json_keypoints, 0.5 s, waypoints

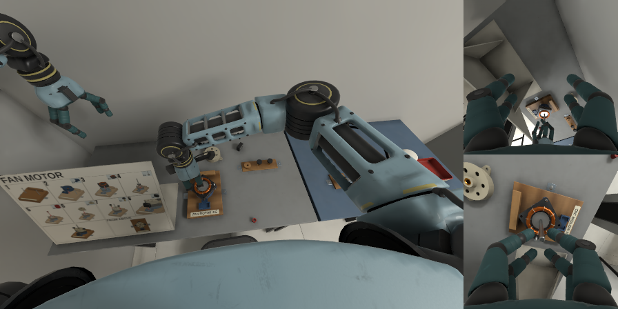R 360 93 944, -1 -3 -100, -97 -23 2, 18, tips 18 -17 131, 19 17 131, -19 13 131, -19 -14 131. L 519 370 1109, 0 0 -100, 85 -53 0, 78, tips 19 47 131, 19 -47 131, -19 -47 131, -19 48 131. Base. Head -8 57. Camera 123 -7 1452, 53 -8 -84, -14 -99 0
{"right": {"points": [361.5, 96.4, 1063.5, 378.3, 97.4, 943.1, 341.3, 88.6, 943.9], "thumb": [18.4, -16.8, 130.7], "index": [18.6, 17.5, 131.3], "middle": [-18.6, 13.2, 130.8], "ring": [-18.6, -13.6, 130.7]}, "left": {"points": [519.0, 370.3, 1229.1, 560.6, 343.9, 1109.2, 477.3, 396.2, 1109.1], "thumb": [18.7, 47.2, 131.2], "index": [18.6, -47.4, 131.5], "middle": [-18.6, -47.4, 130.8], "ring": [-18.6, 47.8, 131.1]}, "base": [0.0, 0.0, 0.000], "head": [-0.139, 0.998]}

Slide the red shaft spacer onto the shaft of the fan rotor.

{"right": {"points": [347.7, 85.8, 1100.5, 368.9, 87.8, 980.1, 323.2, 76.9, 981.0], "thumb": [18.4, -22.5, 130.8], "index": [18.6, 21.8, 131.2], "middle": [-18.6, 22.0, 131.2], "ring": [-18.6, -21.9, 131.3]}, "left": {"points": [517.6, 370.0, 1229.5, 560.9, 343.3, 1109.9, 476.3, 395.2, 1109.0], "thumb": [18.7, 47.7, 130.9], "index": [18.6, -47.6, 131.0], "middle": [-18.6, -47.8, 130.8], "ring": [-18.6, 47.5, 130.6]}, "base": [-0.3, -0.1, 0.000]}
